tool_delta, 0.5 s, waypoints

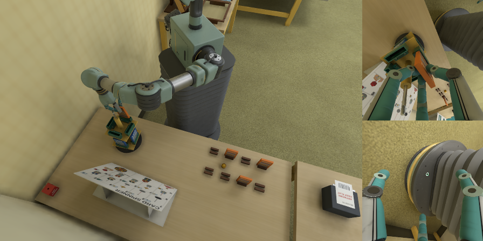R 21 1414 1234, 32 87 -38, -3 -39 -92, 142, tips 0 -82 147, 71 41 147, -71 41 147. L -343 816 590, 18 98 0, 33 -6 94, 8, tips 0 16 146, 8 -7 144, -7 -6 144. Base. Camera 1820, -1 85 53, 100 1 0

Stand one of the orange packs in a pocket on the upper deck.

R500501500500500500500m500500500 L496500512500507500492t500493497i498503499m502505498 B500500500
